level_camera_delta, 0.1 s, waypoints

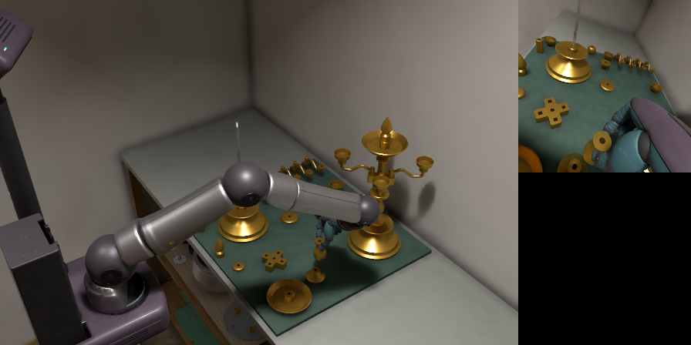R 139 1137 1222, -27 96 -6, -20 0 98, 7, tips 15 31 124, 15 61 126, 7 45 63, -10 42 56, -22 42 51. Base. Camera 1258, -2 59 81, 100 3 0

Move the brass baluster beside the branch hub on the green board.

R470514550500498501493t502514496i503485495m500500500r500499501l501498501 B499500500
